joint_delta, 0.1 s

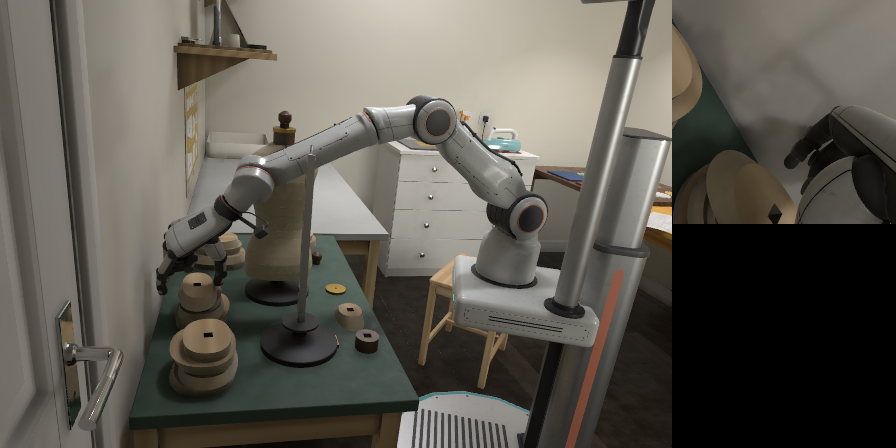R joints -27 46 70 -24 31 -13, 789 339 91, 17 -26 -95, 78 62 -3, 69, tips 21 4 177, 21 128 178, 9 62 105, -14 57 94, -30 55 85. Torso joints 445. Base. Camera 289 1287 608, 17 -93 -32, -98 -21 8

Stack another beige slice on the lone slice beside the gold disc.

R500509484502525482499t500503500i500498500m500500500r500500500l500500500
